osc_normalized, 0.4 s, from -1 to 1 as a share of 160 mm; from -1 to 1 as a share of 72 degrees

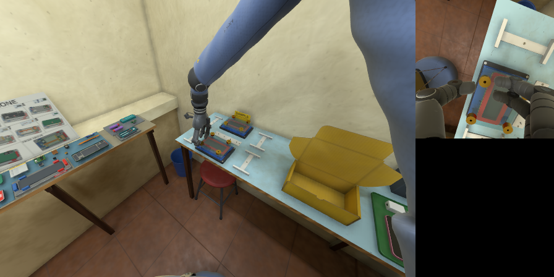R 715 116 76, 0 0 -100, 96 -27 0, 32, tips 0 -28 158, 15 26 160, -15 26 160. Base. Camera 141 8 580, 76 9 -64, 12 -99 0

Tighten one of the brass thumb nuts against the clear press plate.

[-0.002, 0.004, -0.007, -0.001, 0.000, 0.007, 0.58, 0.000, 0.000, 0.000, 0.000, 0.000, 0.000, 0.000, 0.000, 0.000, 0.000, 0.000, 0.000]
